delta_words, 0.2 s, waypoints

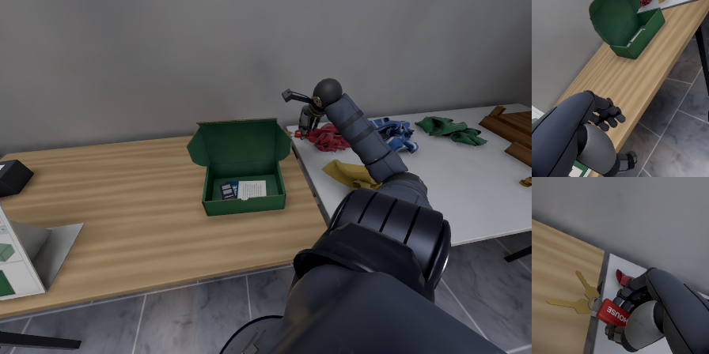R 136 396 616, -9 99 4, 8 -3 100, 26, tips 16 23 124, 21 65 126, 4 64 126, -13 63 122, -27 59 109. L -394 351 -16, 2 100 7, -30 7 -95, 45, tips 15 -17 124, 21 -77 126, 4 -77 125, -13 -78 122, -27 -80 109. Base. Head -49 46. Camera 1306, 0 72 70, 100 0 0

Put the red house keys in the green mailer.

R right 25 down 2 near 51 ccw 8 tipright 1 close 15t499523494i499486496m501493498r500496499l500501500 L tipaway 0 close 1t500499499i500500500m500500500r500500500 B500500500
